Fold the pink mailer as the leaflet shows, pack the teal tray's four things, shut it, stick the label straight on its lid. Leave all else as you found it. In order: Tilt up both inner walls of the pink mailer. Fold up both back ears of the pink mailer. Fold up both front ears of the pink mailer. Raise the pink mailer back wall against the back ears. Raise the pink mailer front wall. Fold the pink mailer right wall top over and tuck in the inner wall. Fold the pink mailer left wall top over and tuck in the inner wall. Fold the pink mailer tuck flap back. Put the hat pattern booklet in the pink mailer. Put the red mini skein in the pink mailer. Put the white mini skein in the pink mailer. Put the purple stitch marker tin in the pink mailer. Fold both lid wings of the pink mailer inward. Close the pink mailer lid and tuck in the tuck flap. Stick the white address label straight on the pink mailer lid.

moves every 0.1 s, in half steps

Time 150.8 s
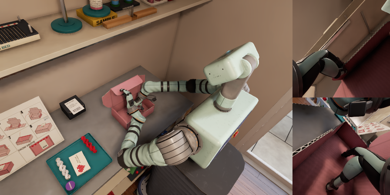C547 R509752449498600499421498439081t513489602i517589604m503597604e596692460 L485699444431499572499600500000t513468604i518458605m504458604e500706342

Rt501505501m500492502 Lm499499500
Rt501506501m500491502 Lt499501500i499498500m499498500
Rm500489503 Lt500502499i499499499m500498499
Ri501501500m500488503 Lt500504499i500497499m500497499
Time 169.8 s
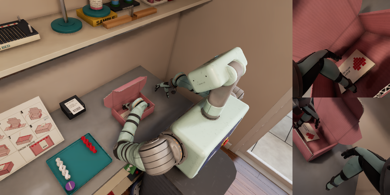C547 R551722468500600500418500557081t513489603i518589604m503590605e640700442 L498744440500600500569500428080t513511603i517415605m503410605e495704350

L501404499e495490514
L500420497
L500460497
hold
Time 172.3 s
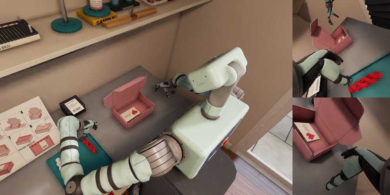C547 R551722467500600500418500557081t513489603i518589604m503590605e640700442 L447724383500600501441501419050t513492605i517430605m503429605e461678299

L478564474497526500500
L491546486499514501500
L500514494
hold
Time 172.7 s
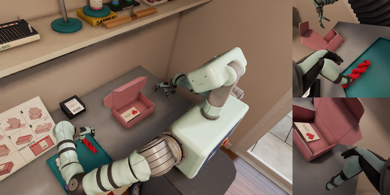C547 R551722467500600500418500557081t513489603i518589604m503590605e640700442 L444733379501600500431501427050t513492605i517430605m503429605e462682302

hold
hold
hold
L501496501
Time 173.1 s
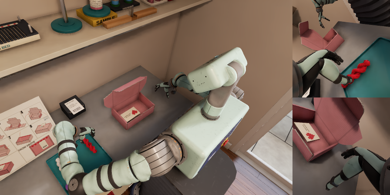C547 R551722467500600500418500557081t513489603i518589604m503590605e640700442 L444733379500600500431500427050t513492605i517430605m503429605e462682302

hold
L503496500
hold
hold
L501538496500498500500
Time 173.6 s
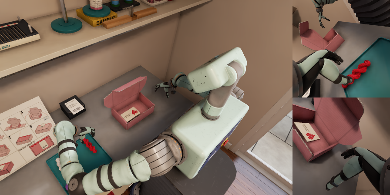C547 R551722467500600500418500557081t513489603i518589604m503590605e640700442 L444734380500600500432500427050t513492605i517430605m503429605e462681302

L503576494500496500500
L504570496
L503546497
L501522499
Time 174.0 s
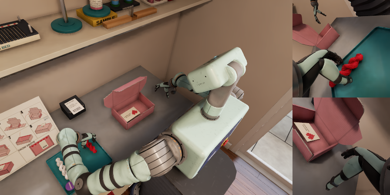C547 R551722467500600500418500557081t513489603i518589604m503590605e640700442 L444748379501600500433500426050t513492605i517430605m503429605e466688305

hold
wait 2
Lt500498500i500503500m500503500
Lt500493500i500508500m500508500
Lt500489500i500512500m500512500
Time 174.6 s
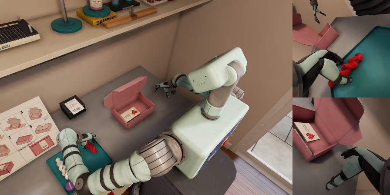C547 R551722467500600500418500557081t513489603i518589604m503590605e640700442 L444748379500600500433500426046t513490605i517432605m503432605e466688305

Lt500489500i500512500m500512500
Lt500489500i500513500m500512500
Lt500500499i500504500m500507500
Lt500495499i500502499m500500499
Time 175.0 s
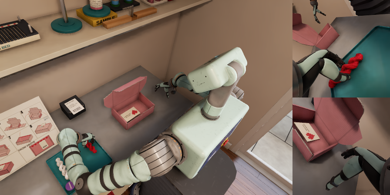C547 R551722467500600500418500557081t513489603i518589604m503590605e640700442 L444748379500600500433500426030t513484606i517442606m503442606e466688305

Lt500489497i500503498m500499498
Lt501485497i500505498m500500498
hold
L501492499i500509498m500505499
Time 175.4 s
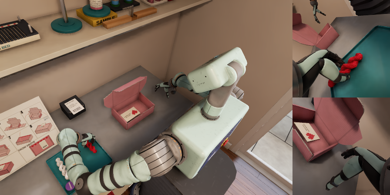C547 R551722467500600500418500557081t513489603i518589604m503590605e640700442 L444748379500600500433500426030t513483604i517441605m503440605e466688305

L501468499
L503438500
L503408500
L506394505500496500500
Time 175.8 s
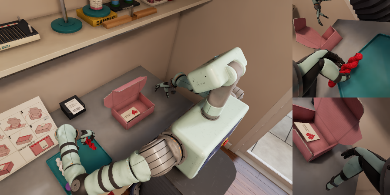C547 R551722467500600500418500557081t513489603i518589604m503590605e640700442 L444736379500600500433500426029t513483604i518441605m503440605e463683302

L521412525500480500500
L535442544501462499500
L544468552501454499500
L547482555500452500500
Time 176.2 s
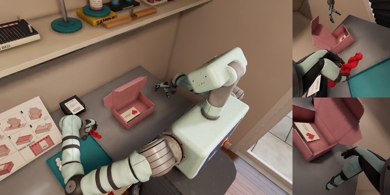C547 R551722467500600500418500557081t513489603i518589604m503590605e640700442 L450723387500600500453499412029t513483604i518441605m503440605e461678300

L546490557500452500500
L544494555501452499500e506522525
L544496555503454500500e511528532
L546496557503454500500e511530541
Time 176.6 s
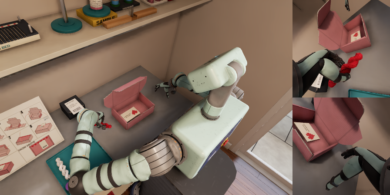C547 R551722467500600500418500557081t513489603i518589604m503590605e640700442 L459722398500600499482499402029t513483604i518441605m503440605e462682305

L547496555501452499500e513532551
L547498555500452500500e519536559
L549498559501452501500
L551496562501452501500
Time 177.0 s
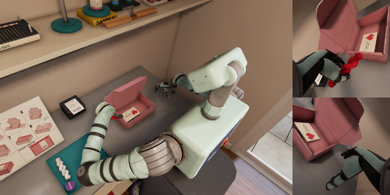C547 R551722468500600500418500557081t513489603i518589604m503590605e640700442 L470722413500600500523500403029t513483604i518441605m503440605e466690318

L557498568500452500500
L563498573501452499500
L569500578503458500500
L576504582501464501500
